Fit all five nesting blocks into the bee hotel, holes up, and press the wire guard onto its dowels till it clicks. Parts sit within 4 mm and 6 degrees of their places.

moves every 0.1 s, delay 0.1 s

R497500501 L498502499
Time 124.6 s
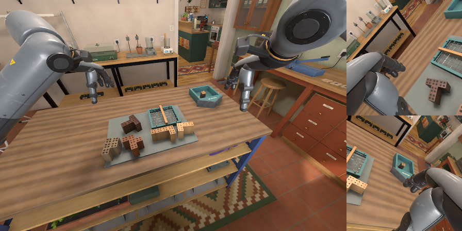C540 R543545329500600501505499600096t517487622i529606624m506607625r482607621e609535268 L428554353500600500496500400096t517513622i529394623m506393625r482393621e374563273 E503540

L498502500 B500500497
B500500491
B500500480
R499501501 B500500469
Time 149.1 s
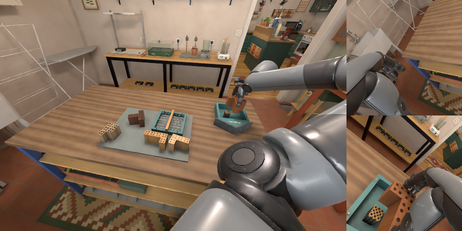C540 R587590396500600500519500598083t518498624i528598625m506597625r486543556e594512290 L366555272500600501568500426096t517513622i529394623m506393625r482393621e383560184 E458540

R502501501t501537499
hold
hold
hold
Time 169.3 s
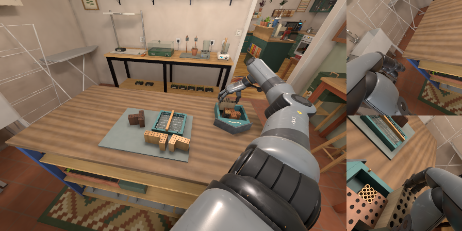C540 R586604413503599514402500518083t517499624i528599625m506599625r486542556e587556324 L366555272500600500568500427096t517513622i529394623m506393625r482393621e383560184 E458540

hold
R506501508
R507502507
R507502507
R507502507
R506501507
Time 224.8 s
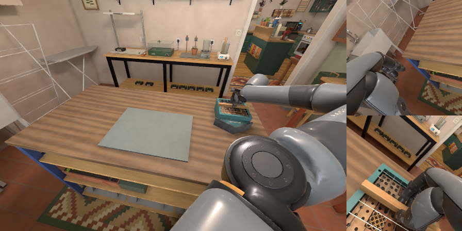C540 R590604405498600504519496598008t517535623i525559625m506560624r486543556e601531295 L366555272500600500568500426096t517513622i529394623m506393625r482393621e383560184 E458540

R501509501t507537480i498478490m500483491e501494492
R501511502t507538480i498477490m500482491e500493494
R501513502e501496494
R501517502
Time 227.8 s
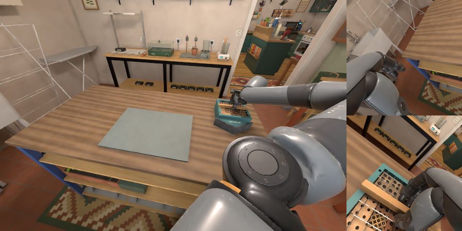C540 R590606405498600504519496598024t517526624i525567625m506567625r487541563e600529297 L366555272500600501568500426096t517513622i529394623m506393625r482393621e383560184 E458540

R501476500
R500466500r500500501e506499477
R500461497e507502475
R498460494
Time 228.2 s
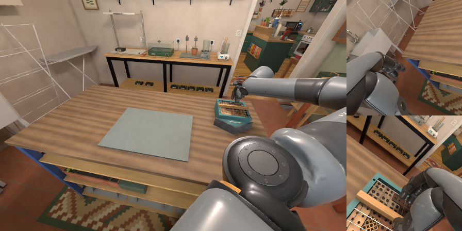C540 R590595404498600505519496598035t516521623i526573625m506573625r487540566e601528293 L366555272500600500568500426096t517513622i529394623m506393625r482393621e383560184 E458540

R496465492
R496472491
R497482492
R498490495
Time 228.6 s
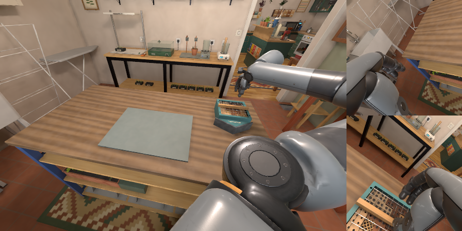C540 R588578400499600505519496598036t516521623i526573625m506573625r487540566e603528287 L366555272500600500568500427096t517513622i529394623m506393625r482393621e383560184 E458540

R499497499
hold
hold
hold
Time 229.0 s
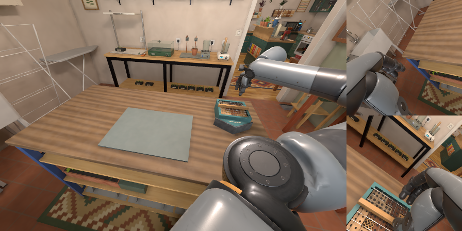C540 R587576398498600504519496598036t516521623i526573625m506573625r487540566e603528285 L366555272500600500568500427096t517513622i529394623m506393625r482393621e383560184 E458540

hold
hold
hold
hold
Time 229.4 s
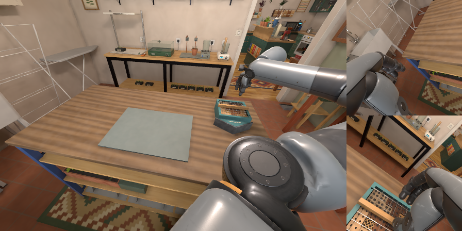C540 R587576398498600504519496598036t516521623i526573625m506573625r487540566e603528285 L366555272500600501568500427096t517513622i529394623m506393625r482393621e383560184 E458540

hold
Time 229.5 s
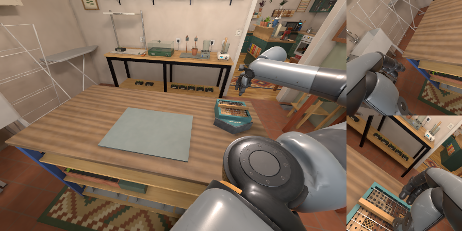C540 R587576398498600504519496598036t516521623i526573625m506573625r487540566e603528285 L366555272500600501568500427096t517513622i529394623m506393625r482393621e383560184 E458540

hold
hold
hold
hold
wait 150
done
